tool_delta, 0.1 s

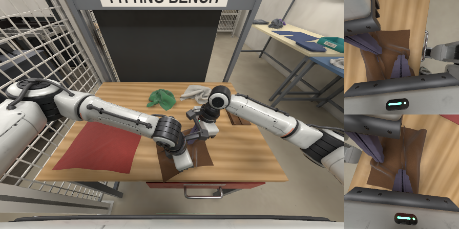R 85 487 263, -25 97 -7, -26 0 97, 2. L 65 486 175, 30 95 8, 26 0 -96, 2. Base. Head 0 49. Camera 1367, 0 75 66, 100 0 0

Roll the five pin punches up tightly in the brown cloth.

R500500500500500500498 L501500498500500500514 B500500500 E500500
